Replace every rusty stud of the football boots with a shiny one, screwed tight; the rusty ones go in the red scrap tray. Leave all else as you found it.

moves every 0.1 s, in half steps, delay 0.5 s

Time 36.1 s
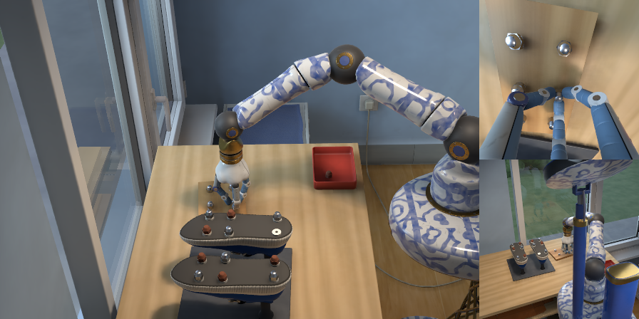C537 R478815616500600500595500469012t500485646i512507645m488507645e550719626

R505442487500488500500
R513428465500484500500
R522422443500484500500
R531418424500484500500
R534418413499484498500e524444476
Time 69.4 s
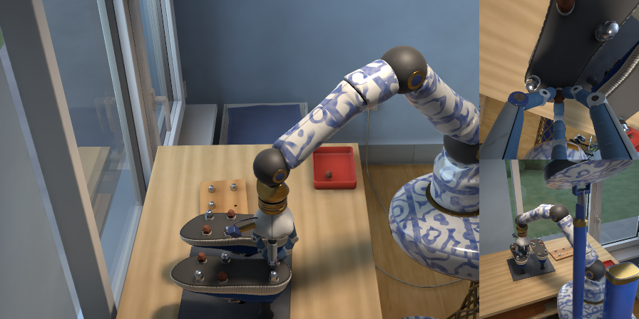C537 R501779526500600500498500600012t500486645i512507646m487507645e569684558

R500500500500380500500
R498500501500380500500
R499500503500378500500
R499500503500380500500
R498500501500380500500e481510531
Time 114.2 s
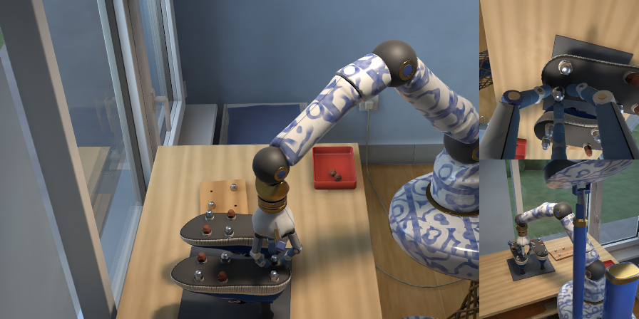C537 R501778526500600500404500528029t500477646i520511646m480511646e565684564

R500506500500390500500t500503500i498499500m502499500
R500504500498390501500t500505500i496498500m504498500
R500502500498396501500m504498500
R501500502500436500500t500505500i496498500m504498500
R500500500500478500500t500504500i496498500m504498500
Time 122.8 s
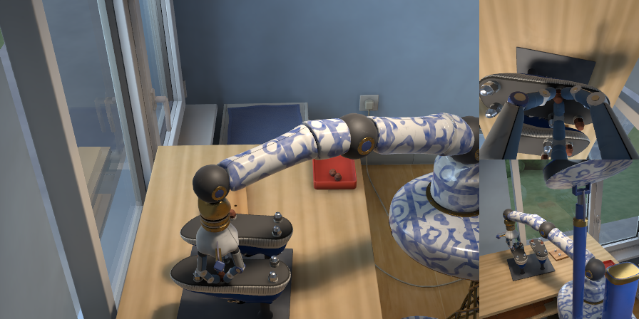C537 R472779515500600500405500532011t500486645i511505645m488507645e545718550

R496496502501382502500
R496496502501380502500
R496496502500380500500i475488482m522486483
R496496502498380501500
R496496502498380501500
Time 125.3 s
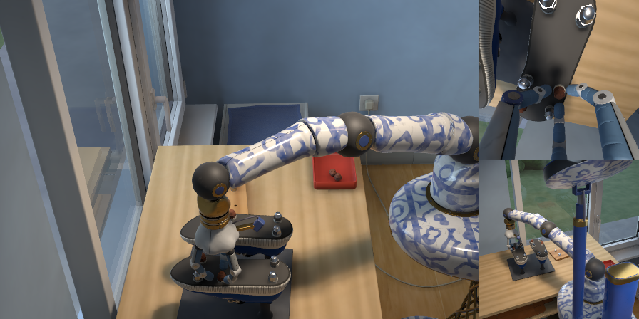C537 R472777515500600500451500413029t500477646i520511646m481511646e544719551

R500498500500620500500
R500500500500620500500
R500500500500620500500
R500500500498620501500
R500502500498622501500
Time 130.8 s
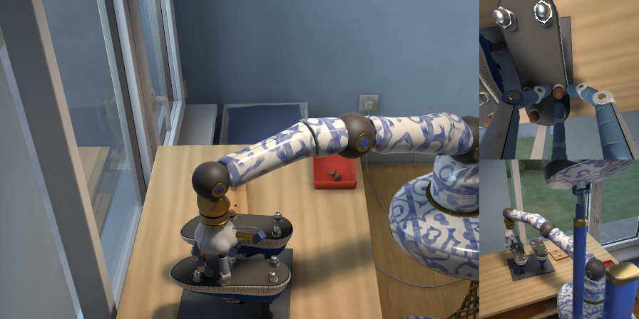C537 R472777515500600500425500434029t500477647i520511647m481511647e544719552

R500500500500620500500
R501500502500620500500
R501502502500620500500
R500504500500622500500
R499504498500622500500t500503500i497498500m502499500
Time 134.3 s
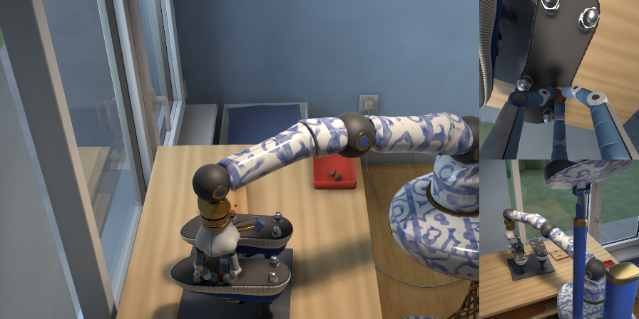C537 R472779515500600500486501401013t500486645i513505646m488508645e544719552

R497498499498380501500t500498500i501499500m500500499
R498498501498394501500t500497500i501500500m499500500
R498498501500478500500t500497500i501500499m499501500
R500496500500566500500t500495500i504502499m497502500
R502494499500610500500t500495501i505503500m496503500
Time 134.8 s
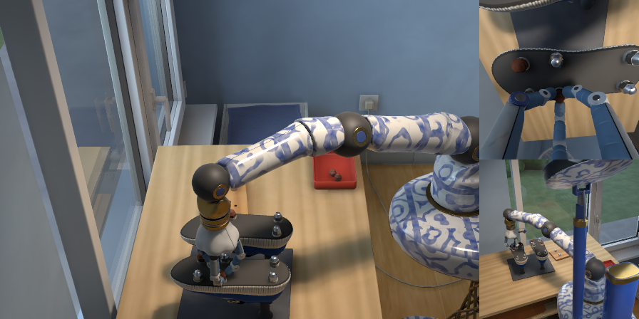C537 R472778515500600501583500444014t500486645i514507646m486509646e543720554

R501492502500620500500t500496501i504504500m496501501
R500496500500620500500t500497501i502503501
R500498500500620500500
R500500500500620500500
R500500500499620498500i499500500
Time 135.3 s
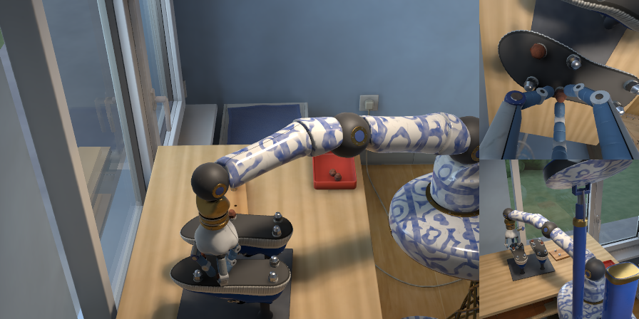C537 R472778515500600500588500452024t500480646i519509646m483511646e543719555

R500500500499618498500
R502500499500618500500
R502498499500618500500
R500498500499618498500
R498500501499620498500
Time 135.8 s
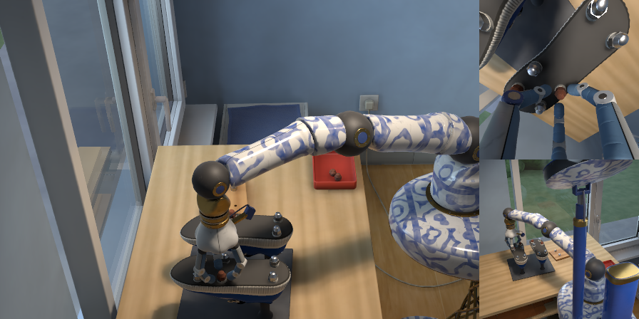C537 R472777515500600500496500400030t500477646i521512647m480511647e543719553

R500500500500620500500
R502500499500620500500
R502500499500620500500
R500500500500620500500
R500500500500618500500
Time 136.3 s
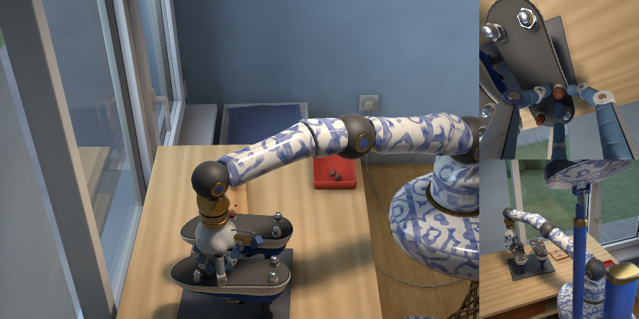C537 R472777515500600500414500448030t500477647i520512647m480511647e544719552

R501504502500618500500
R501506502500620500500t500503500i497498500m502499500
R500504500500618500500t500505500i496497500m504498500
R499502498500604500500t500505500i496497500m504498500
R499500498500522500500t500505500i495497500m504498500
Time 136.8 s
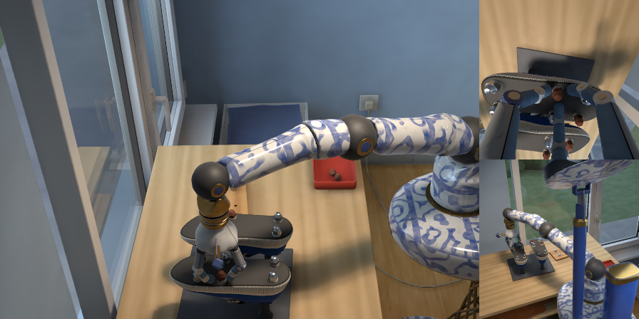C537 R472777515500600500422500562030t500477647i520512647m480511647e545719550

R500500500500432500500t500504500i496498500m504497500
R501500502500390500500t500502499i497498498m503498498
R501500502500382500500t500506497i492496495m509495495
R499500503500380500500t500511494i487492491m515493491
R499498503500380500500t500513493i485491491m517492490
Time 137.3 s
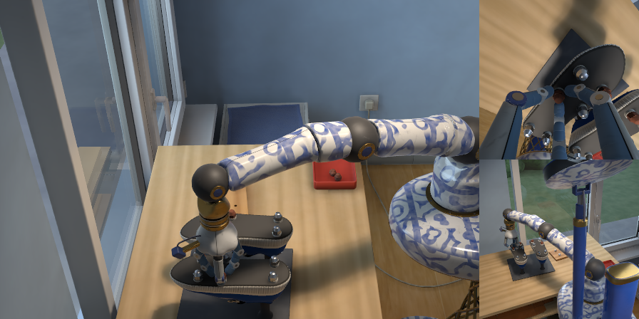C537 R472778515500600500497500600021t500482647i516509647m483510647e546719548

R499496503500380500500i486492492m516493491
R499496503500380500500i486493493m515493492
R499496503498382501500
R499496503498382501500
R496496502501380502500
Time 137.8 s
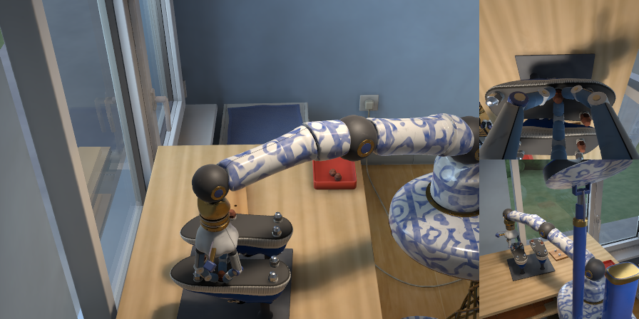C537 R472779515500600500414500551013t500485646i512506645m486507645e545719550

R496498502501380502500
R496498502500382500500i484494491m512492492
R497496504500382500500
R497498504501380502500
R496498502499380503500
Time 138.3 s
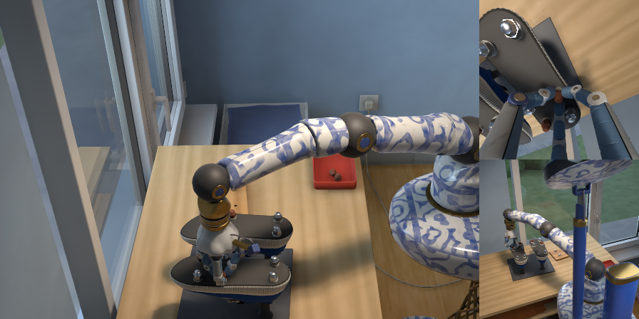C537 R472779515500600500423500437013t500485646i513505645m488507645e544718552

R496496502500380500500m512490493
R496496502500380500500
R496494502501382502500
R496494502499380503500
R496494502498382501500
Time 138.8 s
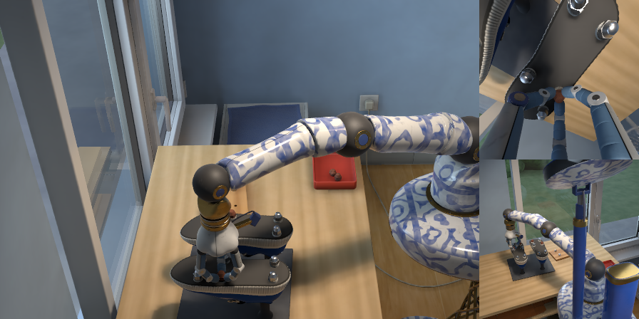C537 R472779515500600500521500402012t500486645i513506645m488508645e544718553

R496494502498388501500
R498498501500430500500
R500498500500474500500
Rt500509496i488494494m511491493
Rt500507497i490495495m508492495
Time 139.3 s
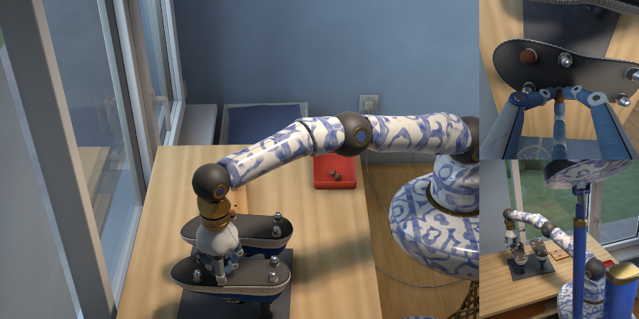C537 R472778515500600500597500475012t500486645i512507645m487508646e543720554

R500498500
R503486501
R506470508501504502500i491496495e503478516
R515460526501520502500e509444542
R527460549500536500500e519416564
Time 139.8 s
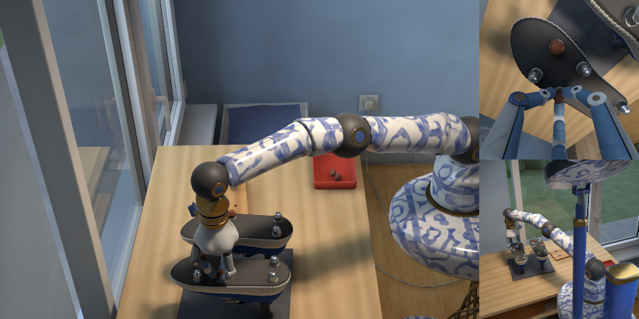C537 R472778515501600500600499507013t500486646i512506645m487507646e542720554

R546472575499544498500t500509495i490495495m510493494
R560488596499544498500t500510495i488494494m512492493
R566496608499546498500t500512494i487493493m513491492
R567498610499546498500i486493492m514490491
R566498608499546498500
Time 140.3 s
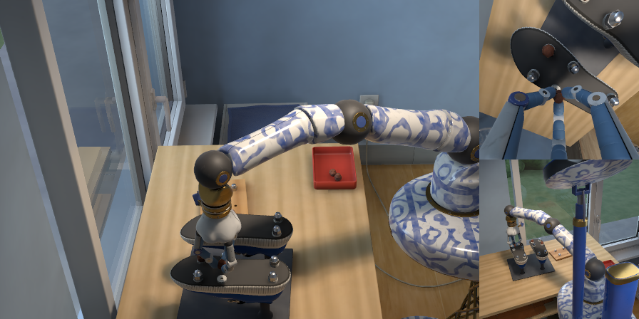C537 R475770521500600500600500493013t500485646i512506645m486507646e545709562

R566498608501546497500
R565498606501544497500
R564498609501546497500
R564502609501546497500
R563508607501544497500
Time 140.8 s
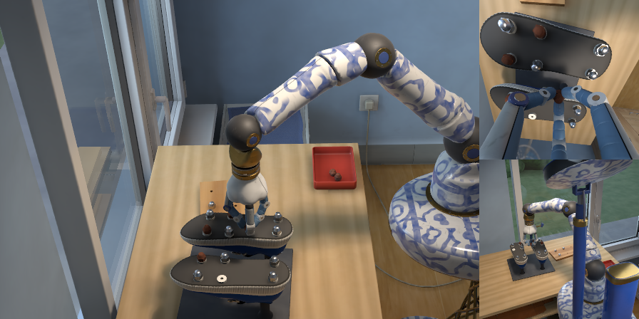C537 R490769545499600500590500456012t500486646i512506645m487507646e557688581

R563516607500544500500
R563524605500546500500
R565526606501546497500
R563528605501544497500t501510495i489494494m511491493
R563528605502544499500t501512494i487493493m513491492
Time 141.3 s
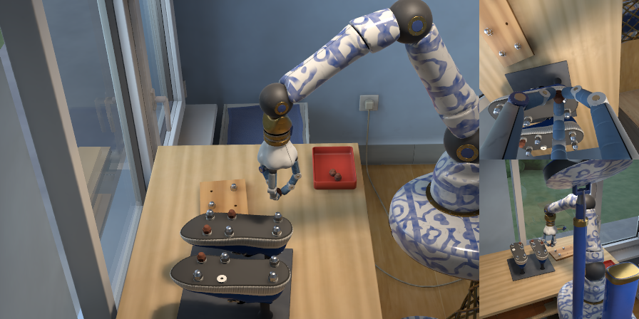C537 R508770574500600500564500423012t500486646i512506645m487507646e577674591

R563528607502546499500i487492492m514490491
R564528605502546499500
R564528605502544499500
R563526605502544499500
R562526604501544497500
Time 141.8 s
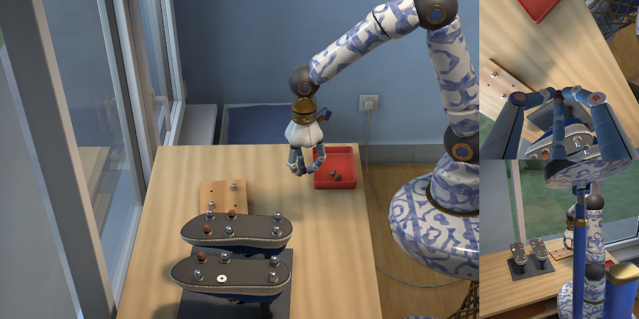C537 R525776602500600500526500404013t500486646i512506645m487507646e591668594

R559528598501546497500
R551526586502546499500
R540526567502546499500
R529524548502542499500
R517518527502528499500t501511494i489495494m511491493
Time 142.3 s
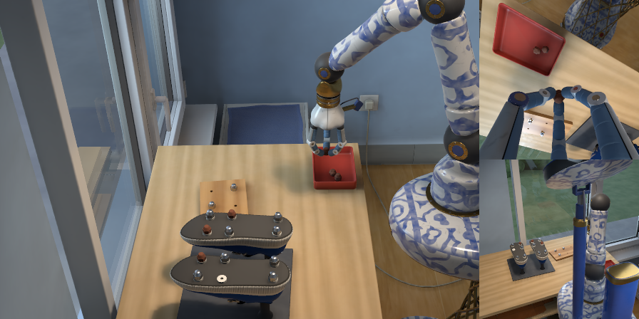C537 R542784630500600500484500401012t500486646i512506645m487507646e596668599

R508510512502512499500t501508496i492496496m508493495
R503504505
Rt501509496
Rt501509496
hold
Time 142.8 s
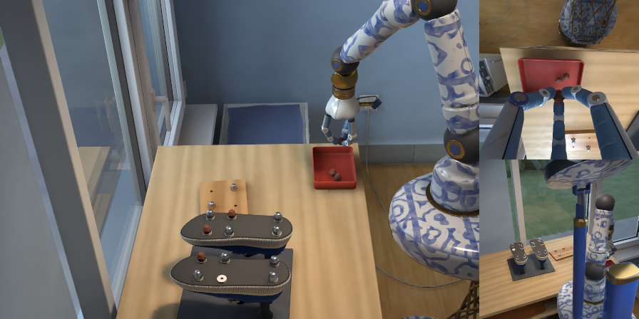C537 R554791648500600500446500416012t500486646i512506645m487507646e594671608

R500504500
R500524504
R500548509
R501568511
R503578512t501510495i491495495m509492494
R502572510t501511494i489494494m511491493
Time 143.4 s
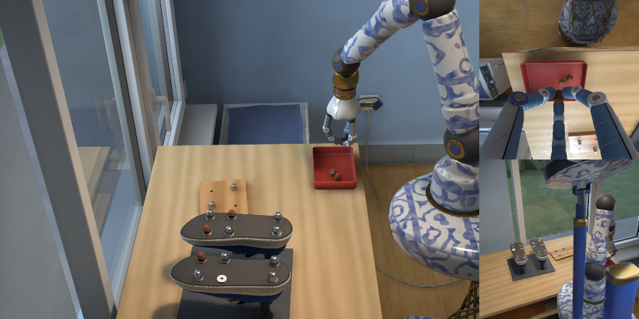C537 R555792649501600500445501417013t500485646i512506645m486507646e594671609

R502562508501500502500t501509496i491495496m509493495
R500546504t500503499i497498499m503498499
R501532502t500499500i501500500m499500500
R501516502t500498500i501501500m499501500
Rt500498500i502501500m498501500
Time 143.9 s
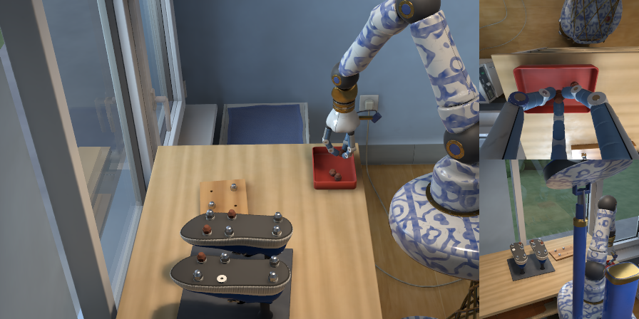C537 R555807652501600500445500417013t500485646i512506645m486507646e585679620

Rt500498500i502501500m498501500
Rt500496500i504503500m496502500
Rt500495500i504503500
Ri504503500m497502500
hold
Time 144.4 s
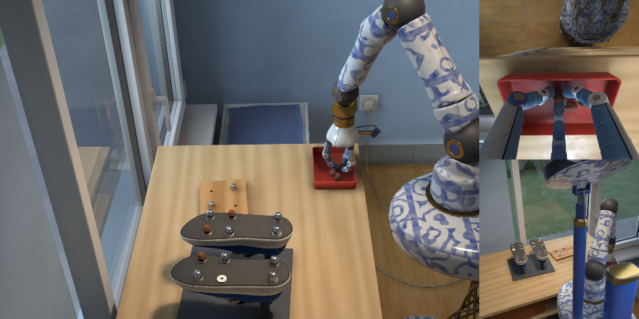C537 R555817653500600500445500417016t500484646i514507646m485508646e582683624

Ri502502501
Ri501501501
hold
hold
R500478500
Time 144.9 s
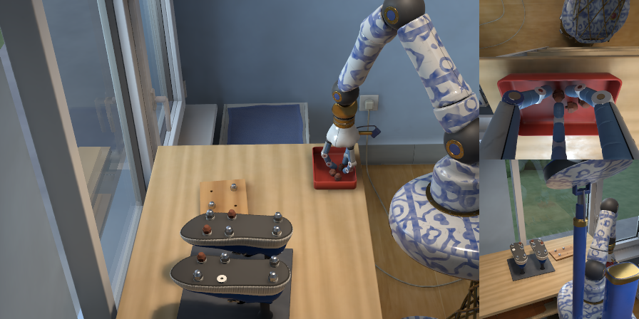C537 R555817653500600500445500417026t500478646i518510646m481510646e582683624

R497456499
R485440492500494500500
R464436484500486500500
R429456471499482498500
R402482460499482498500
R386498454498480501500
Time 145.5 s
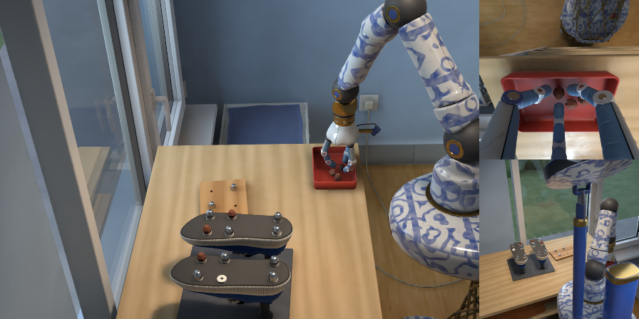C537 R555812653500600500445500417029t500478646i520511647m480511646e584680622

R384502450498480501500
R385504452501482502500
R382504451501482502500
R385502452501482502500
R387502451498482501500
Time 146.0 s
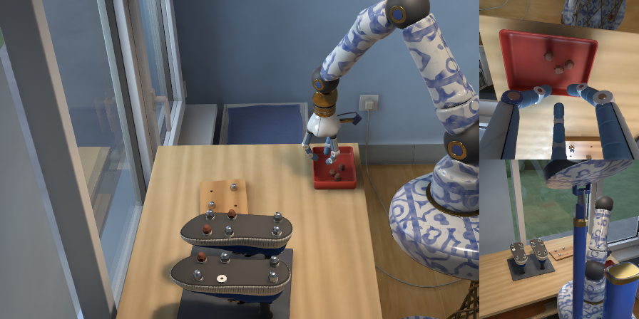C537 R535803645501600500458500409029t500478646i520511647m480511646e579679615

R385504452499482503500e438550480
R386504454501482502500
R387502451501482502500
R389502452499482503500
R396504458499482503500
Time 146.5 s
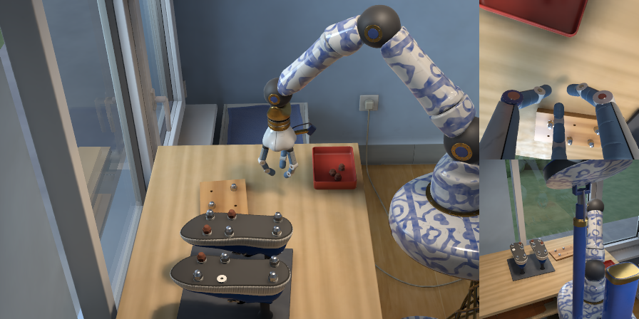C537 R507803633501600500473501404029t500478646i520511647m480511646e566687612

R408504464501482502500
R427506470501480502500
R446510479501482502500
R469508490501490502500
R487504495499496503500
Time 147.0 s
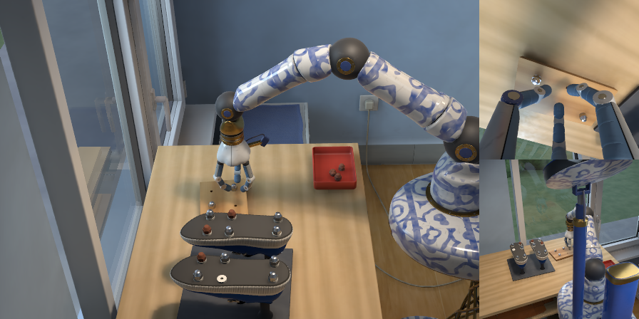C537 R477804621501600500489500401029t500478646i520511647m480511646e549704607

R496500500499498503500
R498498501
hold
hold
R500500500
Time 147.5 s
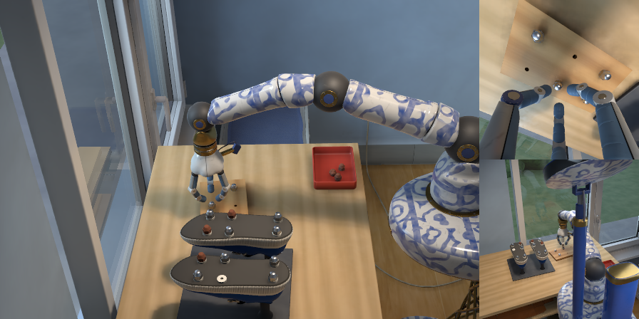C537 R461806615501600500503500400029t500478646i520511647m480511646e539723603

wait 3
R503516501500504500500
R504530505500508500500
R504534505500510500500
R504530505500510500500t500502501i497498500m502499501
R504520503t500504501i495497500m504498501
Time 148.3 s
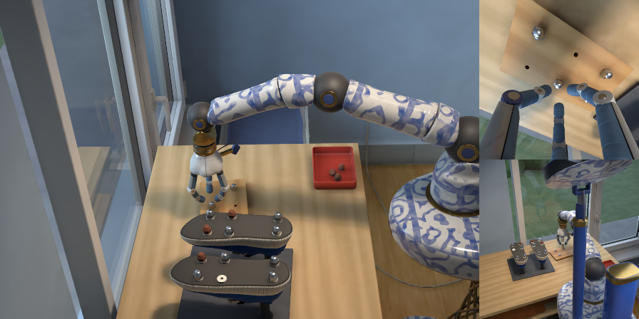C537 R461806615500600500503500400029t500478646i520511647m480511646e539723603

R501512502t500504500m504498500
R500506500t500506500i495497500m505497500
Rt500503499i497498499m504498499
Rt500507497i492496496m509495496
Rt500501499i498499499m502499499
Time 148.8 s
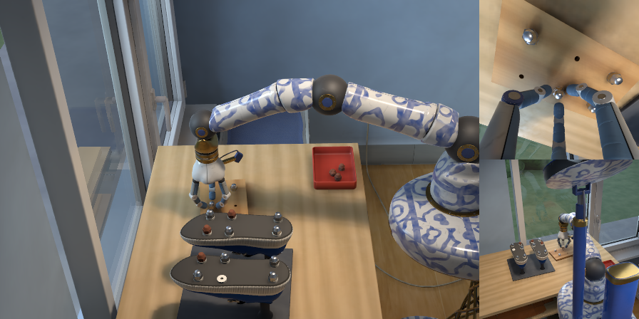C537 R462814616500600500496500400025t500479647i518510647m482510647e538726603

Rt500506498i492496496m508496496
Rt500510496i487493493m513493493
R500498500t500512495i484491491m516491491
R500490500t500511494
R502478499500498500500
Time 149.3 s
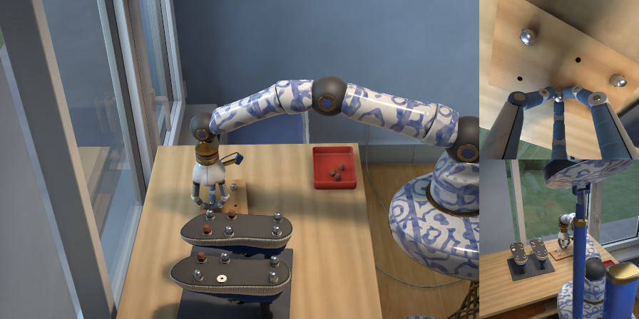C537 R462814616500600500496500400014t500485646i513507646m487507646e538726603

R502458495500482500500
R502440486500464500500
R505424463500456500500
R506414438500456500500
R508410417502456499500
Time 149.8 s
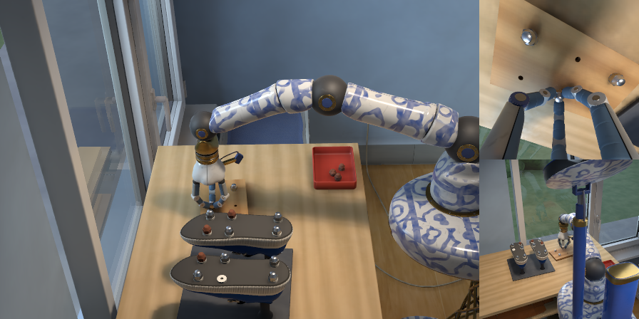C537 R462813616500600500497500400012t500486646i512507646m487507646e538726603

R510410407500454500500
R511412406499454498500
R511414406499456498500
R510422398499456498500
R511436391499456498500
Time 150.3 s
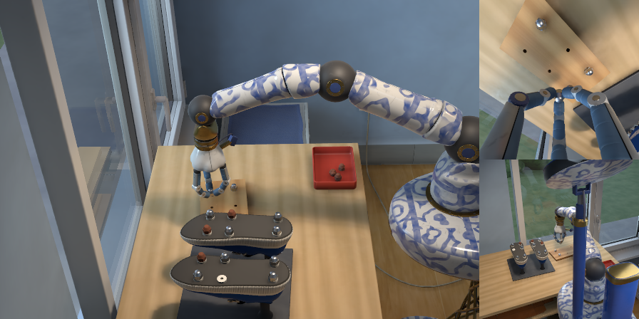C537 R463792603500600500534501406012t500486645i512507646m487507646e542712598

R513462381500456500500
R514484374500456500500
R513496372499456498500
R512498371499456498500
R514498370498456501500
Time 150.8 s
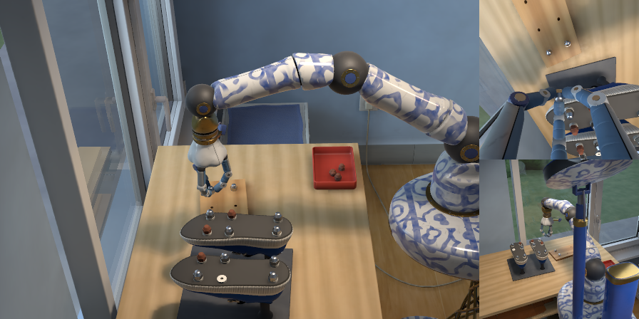C537 R466771577500600500569500428012t500486645i512507646m487507646e546702587

R515498372498454501500
R514498383500454500500
R512502397500456500500
R508504417498456501500
R505506440497458504500
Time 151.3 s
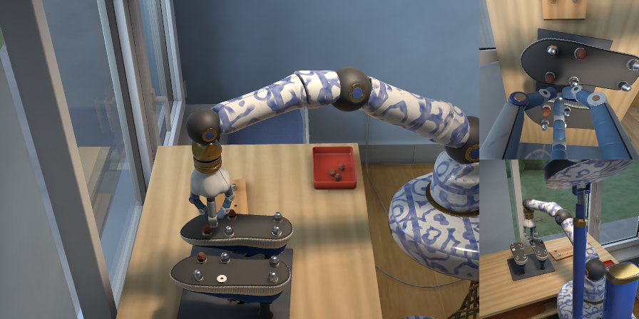C537 R469769543500600501592500462012t500486645i512507646m487507646e545706571

R504506465499474503500
R502502486498488501500
R500502496
R500502500500500500500
R500500500
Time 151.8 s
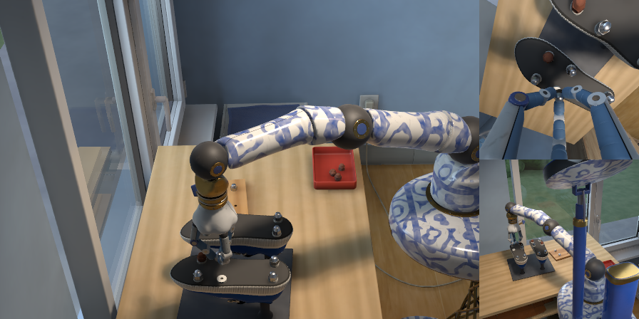C537 R472769517499600500600501503012t500486645i512507646m487507646e544717555

hold
hold
hold
hold
R503516501
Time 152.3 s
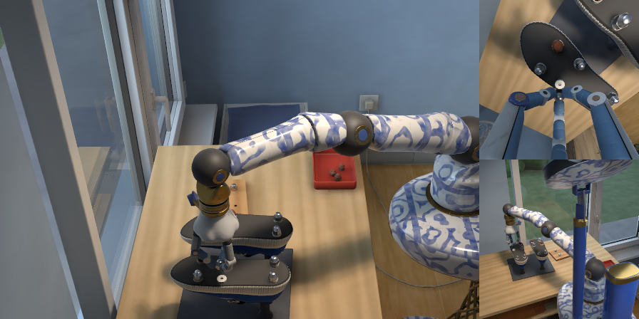C537 R472770515499600500600501508012t500486645i512507646m487507646e544718553

R503532501
R501534502
R500526500502500499500
R500518500
R500512500
R501508502
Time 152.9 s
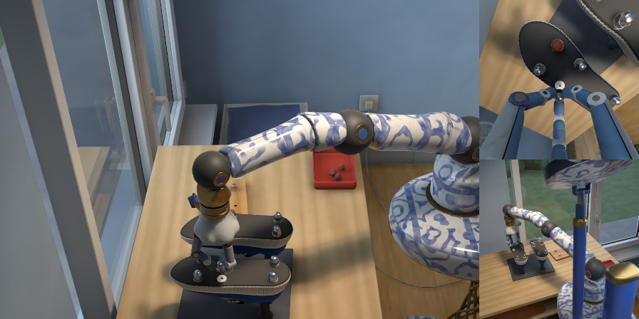C537 R472773515499600500600501508012t500486645i512507646m487507646e544717555

hold
hold
R500502500499546498500
R500502500499594498500
R500502500500612500500
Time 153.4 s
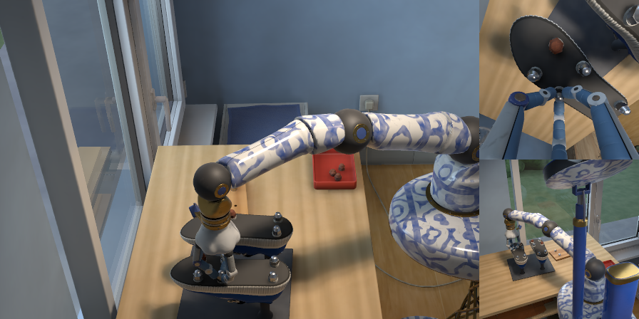C537 R472778515500600500600500508012t500486645i512507646m487507646e543718555

R500502500500614500500
R500502500500614500500
R500502500500616500500
R500502500500614500500
R500502500499614498500
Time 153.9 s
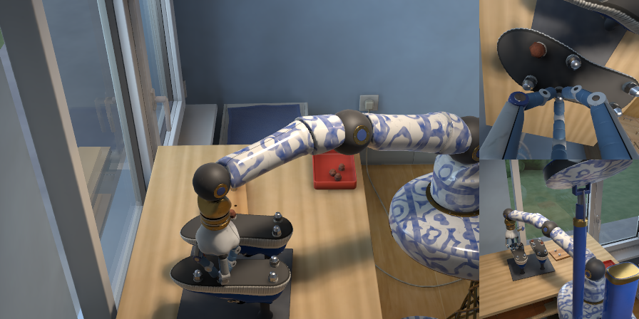C537 R472778515500600500589500455012t500486645i512507646m488507646e543718554

R500502500499614498500
R500502500500614500500
R500502500500614500500
R500502500500614500500
R500502500500614500500
